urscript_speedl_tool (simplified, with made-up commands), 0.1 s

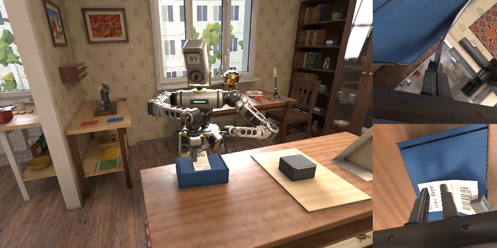R 16 506 873, 0 100 0, -14 0 99, 20. L 46 511 948, -82 28 -49, 8 -80 -59, 0. Base. Camera 636, -1 36 93, 100 4 0

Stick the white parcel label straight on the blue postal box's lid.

right: speedl(in_tool([-0.064, 0.000, 0.045, 0.00, 0.00, 0.00]), a=5)
right: rq_move(209)
left: speedl(in_tool([0.002, -0.044, 0.004, 0.00, 0.00, 0.00]), a=5)
left: rq_move(254)
set_base([0.000, 0.000, 0.00])
